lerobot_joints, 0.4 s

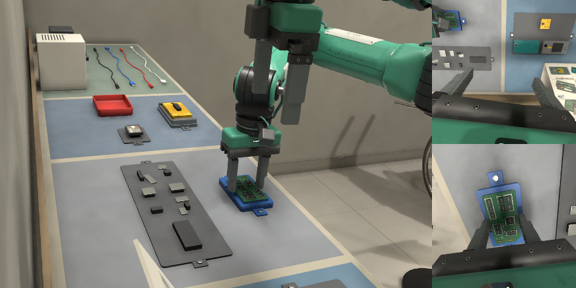R joints 92 71 -98 129 -93 85 -40, 433 -317 27, 0 0 -100, 99 16 0, 53. L joints 119 10 -89 89 -62 96 -99, 498 -61 297, 0 0 -100, 0 100 0, 110. Torso joints 556. Camera 701 462 469, -22 -89 -40, -97 21 8
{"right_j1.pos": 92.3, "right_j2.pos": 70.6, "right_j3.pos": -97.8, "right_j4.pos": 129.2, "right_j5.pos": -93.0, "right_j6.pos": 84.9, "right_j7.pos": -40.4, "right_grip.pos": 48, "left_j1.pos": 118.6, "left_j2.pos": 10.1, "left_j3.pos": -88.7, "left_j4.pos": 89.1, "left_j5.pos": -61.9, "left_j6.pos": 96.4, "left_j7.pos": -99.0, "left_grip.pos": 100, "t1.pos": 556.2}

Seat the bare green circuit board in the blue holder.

{"right_j1.pos": 91.7, "right_j2.pos": 70.5, "right_j3.pos": -98.2, "right_j4.pos": 129.2, "right_j5.pos": -94.1, "right_j6.pos": 84.5, "right_j7.pos": -39.7, "right_grip.pos": 44, "left_j1.pos": 118.6, "left_j2.pos": 10.1, "left_j3.pos": -88.7, "left_j4.pos": 89.1, "left_j5.pos": -61.9, "left_j6.pos": 96.4, "left_j7.pos": -99.0, "left_grip.pos": 100, "t1.pos": 556.2}
